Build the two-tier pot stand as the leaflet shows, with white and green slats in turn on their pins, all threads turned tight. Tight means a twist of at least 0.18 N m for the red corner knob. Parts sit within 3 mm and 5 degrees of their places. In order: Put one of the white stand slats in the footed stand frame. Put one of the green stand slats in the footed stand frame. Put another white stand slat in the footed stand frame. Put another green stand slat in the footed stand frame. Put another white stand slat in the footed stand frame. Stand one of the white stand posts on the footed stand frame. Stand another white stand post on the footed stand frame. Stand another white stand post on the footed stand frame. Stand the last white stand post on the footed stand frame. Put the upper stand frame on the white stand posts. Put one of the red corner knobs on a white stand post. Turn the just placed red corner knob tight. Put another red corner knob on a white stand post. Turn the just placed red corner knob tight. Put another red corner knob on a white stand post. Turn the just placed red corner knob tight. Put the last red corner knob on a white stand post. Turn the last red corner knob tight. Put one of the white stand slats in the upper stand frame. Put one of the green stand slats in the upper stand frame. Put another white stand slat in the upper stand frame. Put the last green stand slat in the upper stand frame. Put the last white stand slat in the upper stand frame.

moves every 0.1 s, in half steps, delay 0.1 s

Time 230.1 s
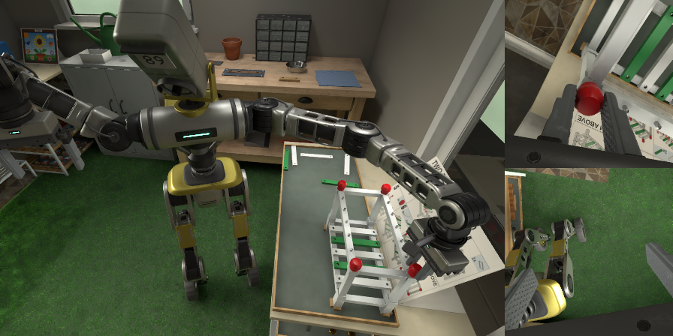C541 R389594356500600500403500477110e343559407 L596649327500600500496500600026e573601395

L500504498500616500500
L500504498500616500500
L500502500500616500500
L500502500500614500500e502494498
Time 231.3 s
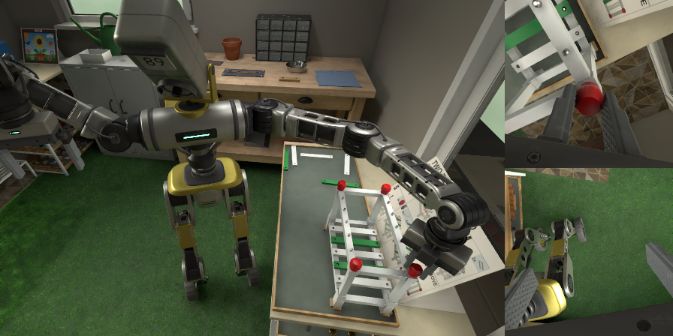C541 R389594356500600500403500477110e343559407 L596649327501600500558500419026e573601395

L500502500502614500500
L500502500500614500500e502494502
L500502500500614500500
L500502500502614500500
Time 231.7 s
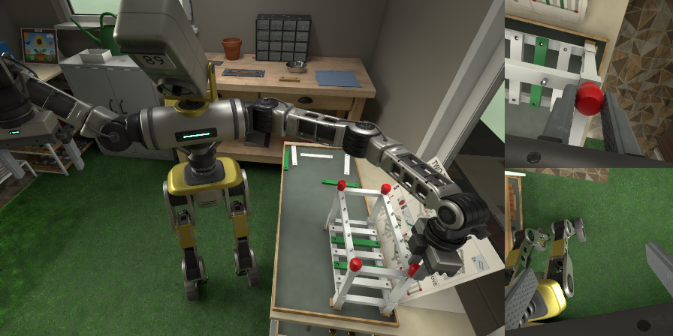C541 R389594356500600500403500477110e343559407 L596649327501600500477500403026e573601395

L500502500502614500500
L500502500500606500500
L500502500500568500500
hold
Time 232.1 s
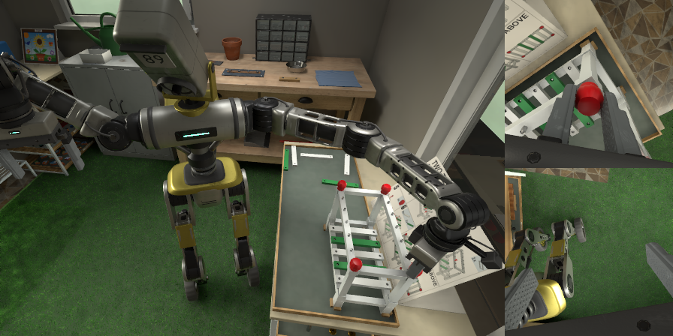C541 R389594356500600500403500477110e343558407 L596649327501600499415500447026e573601395

hold
hold
L500502500500452500510
L500502500500402500509e500494496
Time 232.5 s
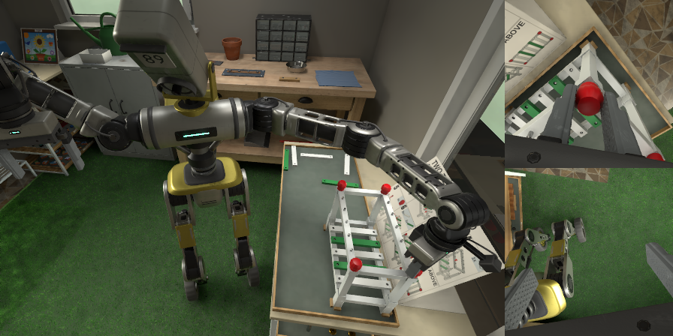C541 R389594356500600500403500477110e343558407 L596649327501600500415500448026e573601395

L500502500500384500500
L500498498500382500500
L500498500500382500500
L500500500500382500500
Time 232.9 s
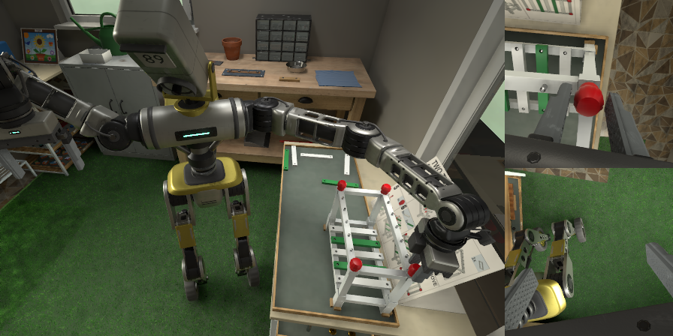C541 R389594356500600500403500477110e343558407 L596649327500600500484500401035e573601395

L502500502500382500500e500494500
L500500500500382500500
L500498500498382500500
L500500500500382500500
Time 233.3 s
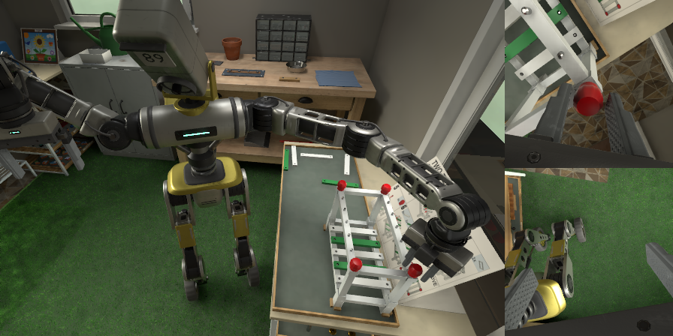C541 R389594356500600500403500477110e343558407 L596649327500600500566500425035e573601395

L500500500500382500500
L500502500500382500500
L500500500500382500500e498496504
L500500500500382500500
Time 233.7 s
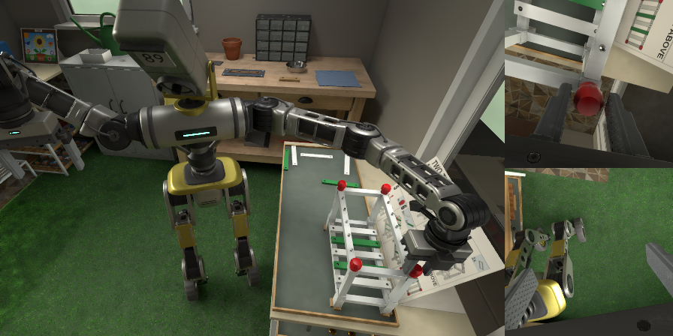C541 R389594356500600500403500477110e343558407 L597649327500600500600500503035e573602395

L500498500500380500500
L500500500500380500500
L500500500500382500500
L500500500500382500500e500496500
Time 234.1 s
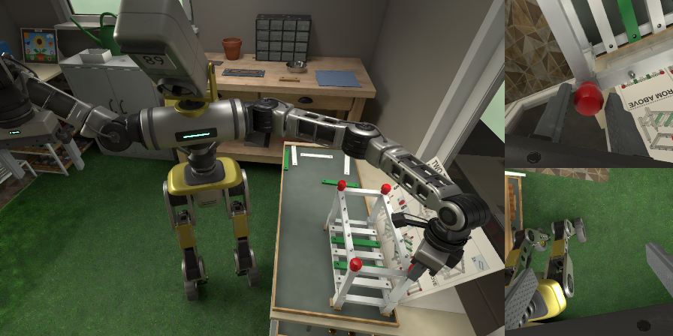C541 R389594356500600500403500477110e343559407 L597649327500600500561500579035e573602394

L500500500500382500500
L500502500500382500500
L500502500500382500500
L500500500500398498500
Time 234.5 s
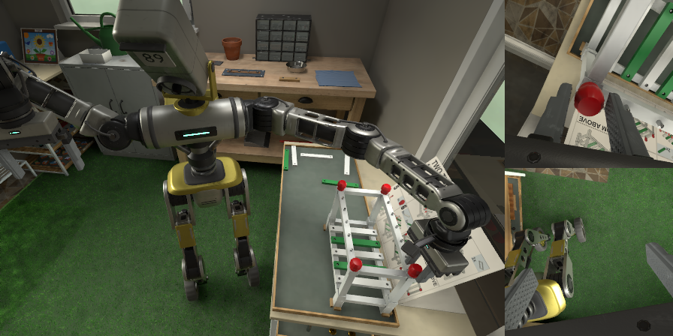C541 R389594356500600500403500477110e343558407 L597649327500600500478500597035e573602394

Re500502500 L500500500500480500500e502494504
L500500500498568500465
L500498500500610500500
L500500500500618500500
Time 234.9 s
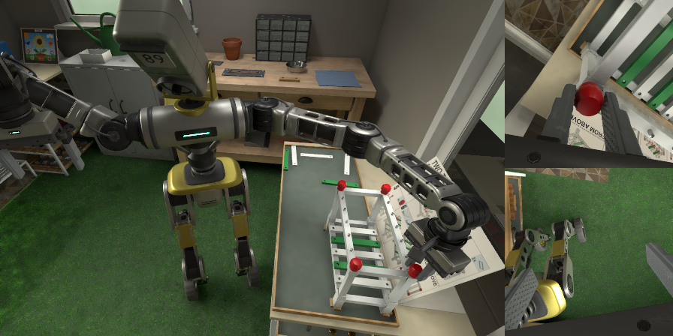C541 R389594356500600500403500477110e343558407 L597649327500600500482500598027e573601395

L500500500500618500500
L500500500500618500500
L500500500500618500500e500496498
L500500500500616500500
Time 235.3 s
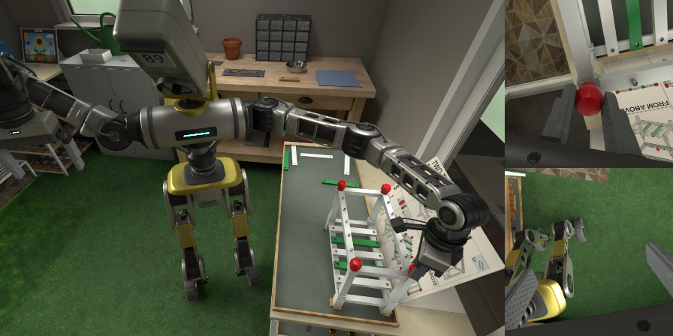C541 R389594356500600500403500477110e343558407 L597649327500600500564500577026e573602395

L500500500500616500500
L500500500500618500500
L500500500500618500500e500496498
L500500500500618500500
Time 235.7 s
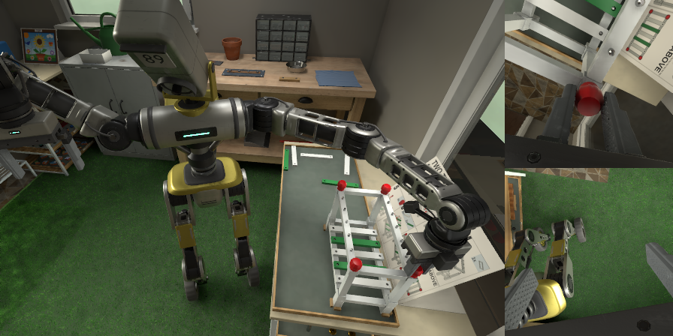C541 R389594356500600500403500477110e343558407 L597649327500600500600500500026e573602395

L500500500500618500500
L500500500500618500500
L500500500500618500500e500498500
L500500500500618500500
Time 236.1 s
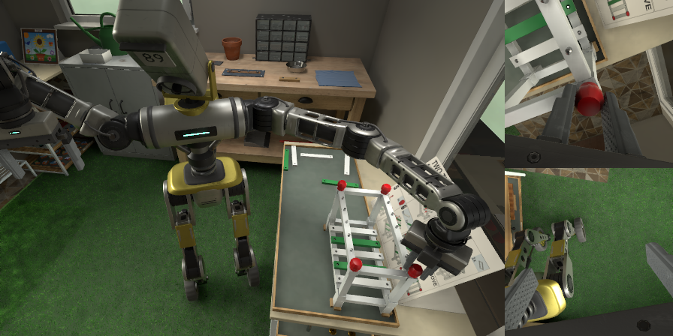C541 R389594356500600500403500477110e343558407 L596649327500600500564500423026e573602395

L500500500500618500500
L500500500500618500500
L500500500500618500500e500496500
L500500500500616500500
